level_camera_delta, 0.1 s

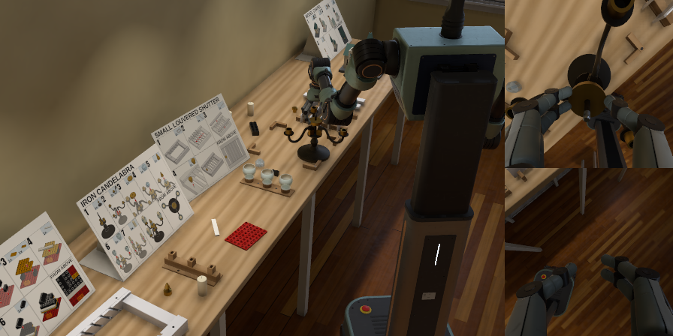R 800 1145 2281, -4 94 35, 92 -10 38, 35, tips 0 -26 146, 12 26 147, -12 25 146. L 268 1252 2337, -2 100 0, 98 2 22, 45, tips 0 30 145, 12 -31 146, -12 -33 146. Base. Camera 1424, 0 54 84, 100 0 0

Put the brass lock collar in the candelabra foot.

R500500500500500500501t500500500i500500500m500500500 L501509500500500500485t500487497i500510498m500511498 B500500500
